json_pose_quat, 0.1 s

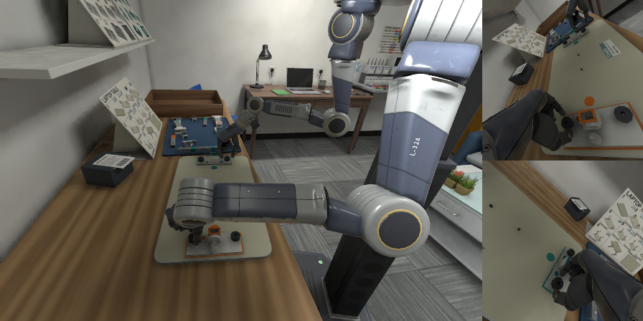R 448 -202 845, -1 -1 -100, 96 29 -1, 17, tips 15 24 124, 15 69 125, 6 44 72, -10 41 65, -22 40 58. L 472 221 844, 0 -1 -100, -54 84 -1, 17, tips 16 -24 124, 15 -69 126, 6 -44 71, -10 -40 65, -21 -39 58. Base. Camera 339 600 1298, 5 -86 -51, -99 -9 5
{"right": {"position": [0.448, -0.202, 0.845], "rotation": [0.002, -0.597, -0.802, 0.006], "gripper": 0.017, "thumb": [0.015, 0.024, 0.124], "index": [0.015, 0.069, 0.125], "middle": [0.006, 0.044, 0.072], "ring": [-0.010, 0.041, 0.065], "little": [-0.022, 0.040, 0.058]}, "left": {"position": [0.472, 0.221, 0.844], "rotation": [0.003, 0.279, -0.960, 0.004], "gripper": 0.017, "thumb": [0.016, -0.024, 0.124], "index": [0.015, -0.069, 0.126], "middle": [0.006, -0.044, 0.071], "ring": [-0.010, -0.040, 0.065], "little": [-0.021, -0.039, 0.058]}, "base": [0.000, 0.000, 0.000]}

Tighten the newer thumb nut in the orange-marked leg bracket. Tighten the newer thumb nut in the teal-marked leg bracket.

{"right": {"position": [0.448, -0.203, 0.845], "rotation": [0.001, -0.401, -0.916, 0.007], "thumb": [0.015, 0.025, 0.124], "middle": [0.006, 0.044, 0.074], "little": [-0.021, 0.040, 0.058]}, "left": {"position": [0.473, 0.220, 0.845], "rotation": [0.004, 0.484, -0.875, 0.000], "thumb": [0.015, -0.024, 0.124], "middle": [0.006, -0.044, 0.073], "ring": [-0.010, -0.040, 0.066]}}
